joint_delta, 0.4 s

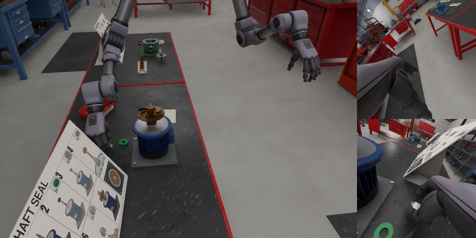R joints 7 30 70 39 -40 10, 503 -500 851, 9 24 -97, 94 -34 0, 20, tips 15 30 123, 22 64 125, 5 66 125, -12 41 58, -27 38 53. L joints 14 12 110 11 -86 4, 531 326 1050, 0 0 -100, -100 0 0, 96, tips 15 12 123, 26 -105 124, 5 -106 125, -16 -106 122, -40 -102 103. Torso joints 599. Base. Camera 1353 -480 1520, -79 25 -56, 31 95 -1

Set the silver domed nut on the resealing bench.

R313587638582565532485t502517494i499492498m500490496r500500499l500501499 L501499499498500499500 B500500500
